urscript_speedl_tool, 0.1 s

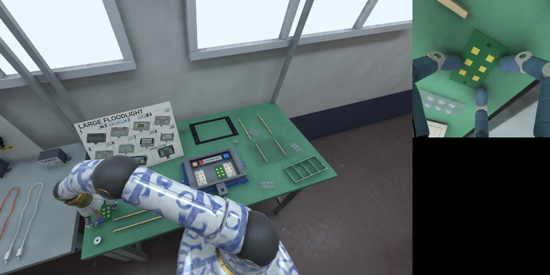R -452 800 239, 1 100 1, -94 1 -33, 51, tips 0 -35 137, 28 17 137, -28 17 137. Base. Camera 1605, 0 77 64, 100 0 0

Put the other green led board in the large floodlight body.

speedl(in_tool([0.002, -0.007, -0.073, 0.00, 0.00, 0.00]), a=5)
rq_move(192)
set_thumb([0.000, 0.000, 0.000])
set_index([0.000, 0.000, 0.000])
set_middle([0.000, 0.000, 0.000])
set_base([0.000, 0.000, 0.00])
